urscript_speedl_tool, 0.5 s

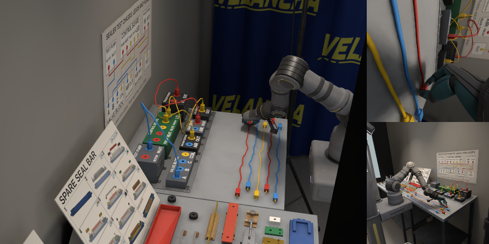R 302 956 1934, 13 71 70, -98 0 18, 2, tips 13 29 104, 13 51 105, 6 37 55. Base. Camera 969, 2 44 90, 100 -3 0

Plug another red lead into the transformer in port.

speedl(in_tool([-0.056, 0.023, -0.059, 0.00, 0.19, 0.18]), a=5)
rq_move(255)
set_thumb([0.000, 0.000, 0.000])
set_index([0.000, 0.000, 0.000])
set_middle([0.000, 0.001, -0.003])
set_base([0.000, 0.000, 0.000])
